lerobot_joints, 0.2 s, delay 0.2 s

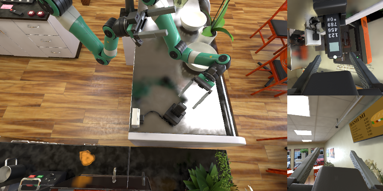R joints -56 22 141 -2 -47 11, 267 179 1688, 53 73 44, 84 -52 -16, 80. L joints 41 34 82 -107 106 -68, 444 288 1386, 51 -78 -37, 84 54 1, 76. Torso joints 639. Base. Camera 611 20 1967, -37 11 -92, 21 98 3
{"right_j1.pos": -55.7, "right_j2.pos": 21.9, "right_j3.pos": 141.2, "right_j4.pos": -2.2, "right_j5.pos": -47.1, "right_j6.pos": 11.0, "right_grip.pos": 100, "left_j1.pos": 40.9, "left_j2.pos": 34.4, "left_j3.pos": 81.6, "left_j4.pos": -106.9, "left_j5.pos": 106.0, "left_j6.pos": -68.3, "left_grip.pos": 95, "t1.pos": 638.9, "forward.pos": 0.0, "left.pos": 0.0, "turn_left.pos": 0.0}

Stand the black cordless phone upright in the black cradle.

{"right_j1.pos": -55.7, "right_j2.pos": 21.9, "right_j3.pos": 141.2, "right_j4.pos": -2.3, "right_j5.pos": -47.1, "right_j6.pos": 11.0, "right_grip.pos": 100, "left_j1.pos": 44.4, "left_j2.pos": 37.0, "left_j3.pos": 82.8, "left_j4.pos": -104.4, "left_j5.pos": 110.1, "left_j6.pos": -65.3, "left_grip.pos": 95, "t1.pos": 638.9, "forward.pos": 0.1, "left.pos": -0.2, "turn_left.pos": 0.0}
